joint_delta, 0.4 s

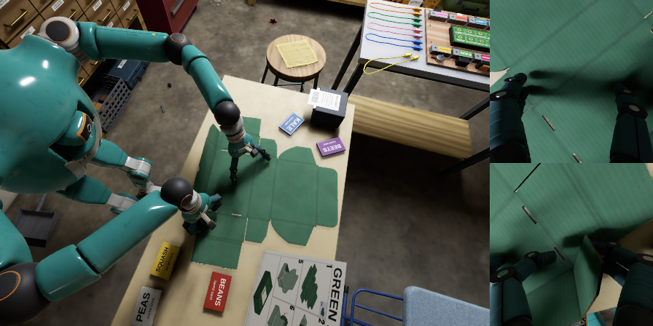R joints 115 58 -92 93 -91 70 4, 584 -145 25, 18 0 -98, -52 -85 -10, 40, tips 0 -29 129, 12 29 131, -12 28 131. L joints 100 42 -66 73 -106 65 -76, 683 49 19, 35 -26 -90, -63 -78 -3, 126, tips 0 75 146, 12 -74 147, -12 -74 146. Torso joints 385. Base. Camera 724 -275 769, -8 41 -91, 98 19 0

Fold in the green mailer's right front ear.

R510442513440512516318499i500499499m500499500 L489491497481507489476490t500495501m500509504 B500500500
